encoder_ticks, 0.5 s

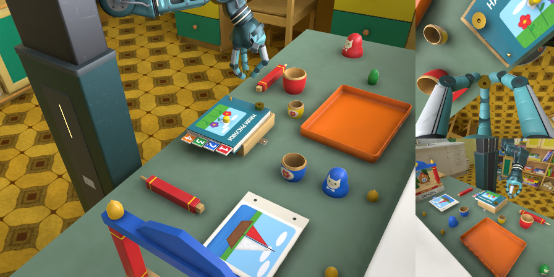R joints 41 -8 100 -24 -60 -140, 287 -234 117, 0 0 -100, -25 97 0, 20, tips 0 -18 151, 15 9 151, -16 9 151. Torso joints 822. Base. Camera -545 -761 670, 60 50 -63, 60 -80 -7
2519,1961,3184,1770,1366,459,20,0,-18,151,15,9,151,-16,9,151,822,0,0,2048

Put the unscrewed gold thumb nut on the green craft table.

2474,2034,2945,1631,1419,737,5,0,-5,145,-3,-2,140,3,-2,140,822,0,0,2048
